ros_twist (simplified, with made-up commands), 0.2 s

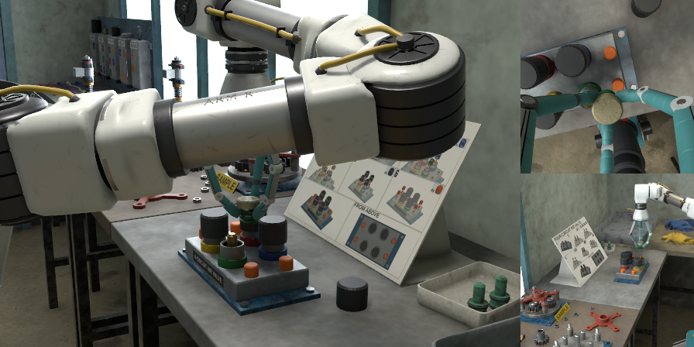R 429 -58 136, 1 -1 -100, -75 -67 0, 23, tips 0 -18 199, 15 9 198, -15 9 198. Camera -18 -870 433, 48 84 -25, 87 -50 0

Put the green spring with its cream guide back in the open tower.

twist: {linear: {x: -0.020, y: 0.088, z: -0.052}, angular: {x: 0.00, y: 0.00, z: 0.00}}
gripper: {position: 0.008}
thumb: {thumb_x: 0.000, thumb_y: 0.000, thumb_z: 0.000}
index: {index_x: -0.006, index_y: 0.004, index_z: 0.001}
middle: {middle_x: 0.000, middle_y: 0.000, middle_z: 0.000}
